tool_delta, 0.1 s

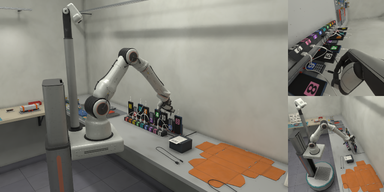R 223 576 1817, 65 66 37, -53 6 85, 0, tips 25 57 155, 27 75 157, 10 64 89, -14 61 80, -31 59 72. Base. Camera 1538, 0 24 97, 100 1 0

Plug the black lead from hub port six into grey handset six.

R499499511500498499500t501509495i502491495m500500500r500500500l500500500 B500500500
